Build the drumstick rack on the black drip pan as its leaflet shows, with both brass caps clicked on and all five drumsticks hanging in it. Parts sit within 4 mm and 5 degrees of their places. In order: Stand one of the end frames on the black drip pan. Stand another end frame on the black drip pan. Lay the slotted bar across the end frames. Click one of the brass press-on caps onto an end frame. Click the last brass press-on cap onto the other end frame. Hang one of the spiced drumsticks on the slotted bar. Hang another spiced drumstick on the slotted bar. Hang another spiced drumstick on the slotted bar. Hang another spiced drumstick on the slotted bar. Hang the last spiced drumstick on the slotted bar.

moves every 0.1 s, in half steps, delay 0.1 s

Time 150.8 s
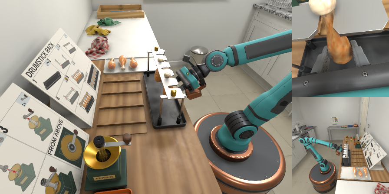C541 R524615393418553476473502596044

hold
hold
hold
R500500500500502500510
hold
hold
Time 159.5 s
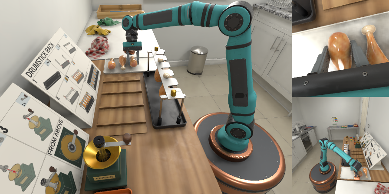C541 R485624476507586450401499485044

R602472488522478528500
R610486488523476530500
R610494488523476530500
R610498488525476531500
R611496486525476531500
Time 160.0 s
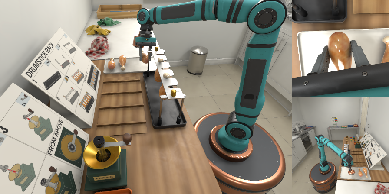C541 R507620474495593464407482468044

R611496486525476531500
R609494485525476531500
R607494485525476531500
R598494485525476531500
R591494483525476531500
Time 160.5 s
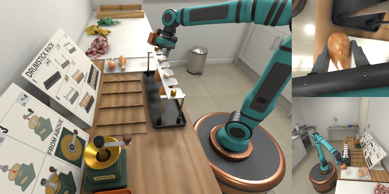C541 R530620471477595479421469447044

R577494482523476530500
R567494479523476530500
R555494478523476530500
R545492478525476531500
R533492475525476531500
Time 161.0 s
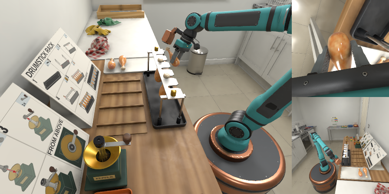C541 R545619467458590490441464428044

R521492474525476531500
R509492471523476532500
R499490471523476532500
R487490470523476532500
R477490470523476530500
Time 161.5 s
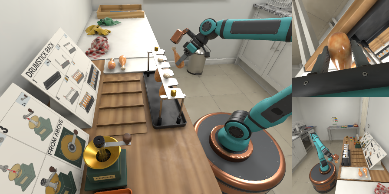C541 R548618461439579496464468412044

R471492468523476530500
R467492465523476532500
R467490465523476532500
R465490465523476532500
R465490465523474532500
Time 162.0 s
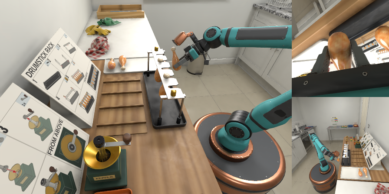C541 R542616454424565496486478404044

R466490463523474532500
R467490465523476532500
R467490467521478530500
R461492474515484522500
R457494481509488513500
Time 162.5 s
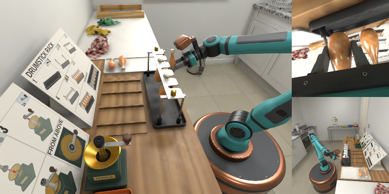C541 R534615446412546491507495400044

R467498490
hold
R498498500500500502500
hold
hold
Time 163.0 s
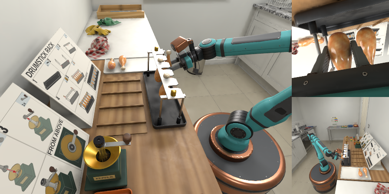C541 R528614443410542488513499401044

R484498498
R466498498
R451498496
R450496496500498500500
R458496496
